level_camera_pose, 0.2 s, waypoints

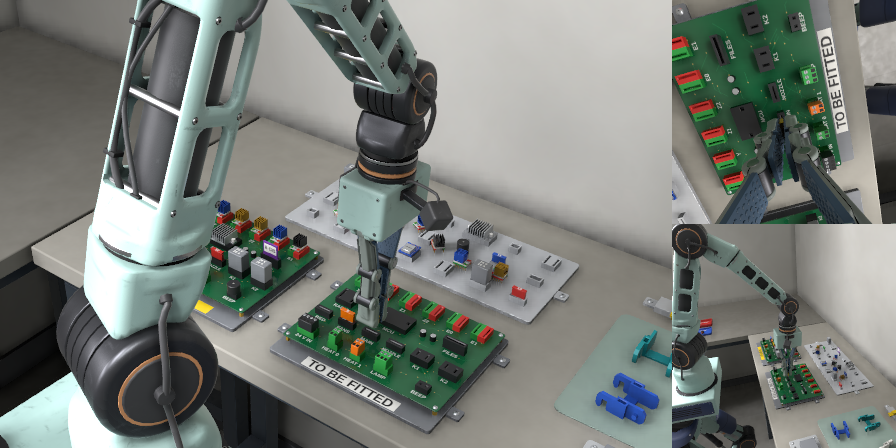R 61 694 868, -4 100 -4, -59 -6 -81, 4. Base. Camera 749, 1 55 83, 100 -3 0
R515673467496600496441494419004 B500500500

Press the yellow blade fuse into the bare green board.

R515674467496600496441494419000
